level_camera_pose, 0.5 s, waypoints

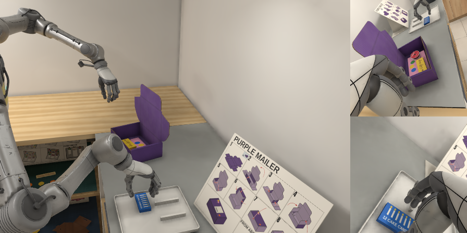R -95 762 985, -1 100 0, 96 1 29, 54, tips 13 15 134, 25 86 135, 7 85 135, -11 85 131. L -312 641 1559, 0 100 0, -72 0 70, 28, tips 15 -28 134, 25 -73 135, 7 -73 135, -11 -73 132. Base. Camera 817, 1 43 91, 100 -3 0
R476690496499600500596501529054t500500500i500500500m500500500r500500500 L422660640500600500428500570028t500500500i500500500m500500500r500500500 B500500500

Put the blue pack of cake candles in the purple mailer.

R476699496500600500595500530052t500502500m500499500 L422660640500600500428500570029m500499501
